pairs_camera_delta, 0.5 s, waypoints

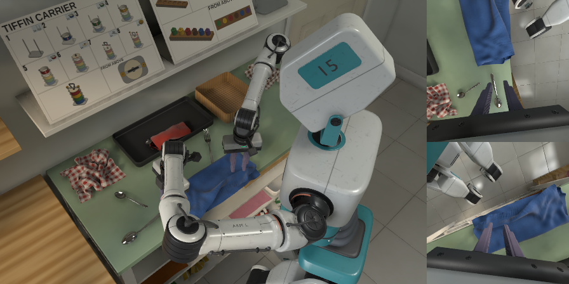R 92 94 1377, -4 64 77, -99 9 -13, 31. L -152 199 1236, -15 66 73, 64 63 -44, 33. Base. Camera 1942, 0 -67 -74

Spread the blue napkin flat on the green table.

R: position x=-16 y=+27 z=+10 rotation rx=-0.9 ry=-11.6 rz=-14.9 | L: position x=-17 y=-4 z=+4 rotation rx=-2.1 ry=-1.1 rz=+1.0
